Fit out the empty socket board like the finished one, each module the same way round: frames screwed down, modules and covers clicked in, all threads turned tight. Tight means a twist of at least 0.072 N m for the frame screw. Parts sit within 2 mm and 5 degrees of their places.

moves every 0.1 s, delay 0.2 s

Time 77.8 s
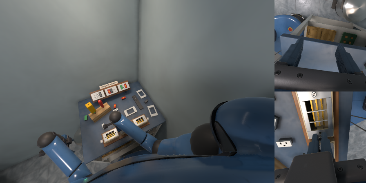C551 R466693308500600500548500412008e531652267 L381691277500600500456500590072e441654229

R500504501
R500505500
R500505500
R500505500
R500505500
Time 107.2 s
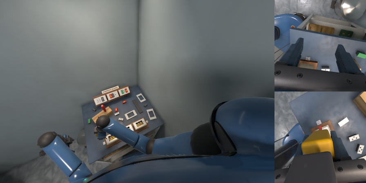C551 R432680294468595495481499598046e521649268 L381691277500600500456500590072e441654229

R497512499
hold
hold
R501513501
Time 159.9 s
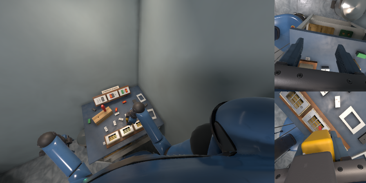C551 R482678318468595502507500600046e546654258 L381691277500600500456500590072e441654229

R501505500
R501506500
R500506500
R500506499
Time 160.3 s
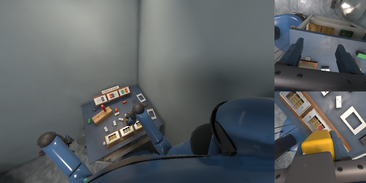C551 R482680318468595502507500600046e547654258 L381691277500600500456500590072e441654229

R499506499
R499507500
R499507500500500501500
hold
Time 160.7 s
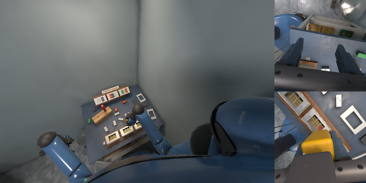C551 R482681318468595503507500600046e546654258 L381691277500600500456500590072e441654229

R499507500
hold
hold
hold
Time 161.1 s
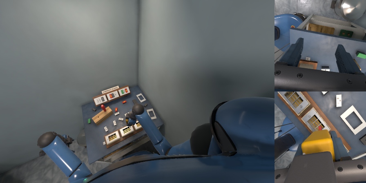C551 R482681318468595503507500600046e547654258 L381691277500600500456500590072e441654229

hold
R499508500
hold
R499508500
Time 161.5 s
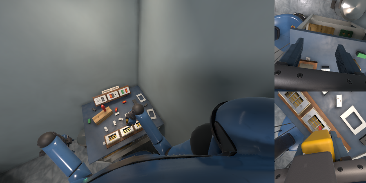C551 R482681318469595502506500600046e547654258 L381691277500600500456500590072e441654229

hold
hold
R499509500
hold
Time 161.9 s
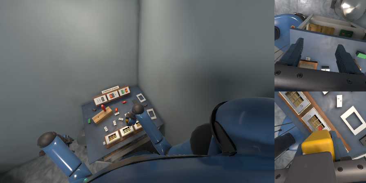C551 R482681318468595502505500600046e546654259 L381691277500600500456500590072e441654229

hold
R499502500500498501500
R499495500500495501500
R499491500499496501500
R501489501
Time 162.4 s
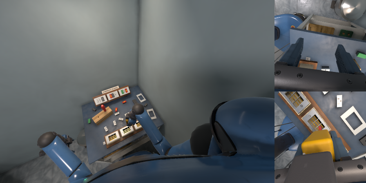C551 R482681318468595502503499600046e546654258 L381691277500600500456500590072e441654229

R507493503500505500500
R513496506501511500500
R520498510501516500500
R523498512500518500500
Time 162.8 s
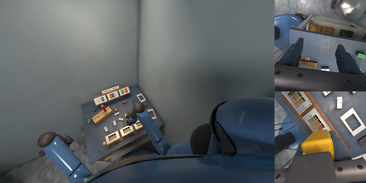C551 R484678319468595502506500600046e547654258 L381691277500600500456500590072e442654229

R519498511500516500500
R514499508500511500500
R507501504500506500500
R502503501
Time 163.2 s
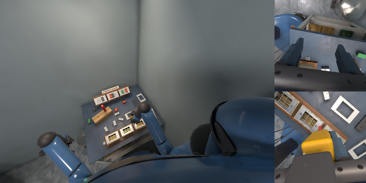C551 R492678323469594510530500596046e549654254 L381691277500600500456500590072e441654229

R500504499
R500505499
R500505500
R500507500
